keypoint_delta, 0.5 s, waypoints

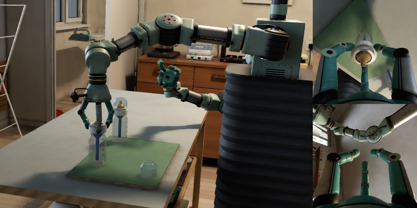R 47 260 1702, -20 -54 -82, 45 -79 41, 30, tips 0 -23 146, 20 11 146, -20 12 146. L -179 420 1374, 1 100 -1, -96 1 28, 53, tips 0 31 145, 30 -19 146, -31 -19 146. Camera 565, 1 23 97, 100 -5 0

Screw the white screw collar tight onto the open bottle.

R499501499497503499501496502t500501500i499500500m499500500 L501506502563500537440500464t500471487i462523477m538523478
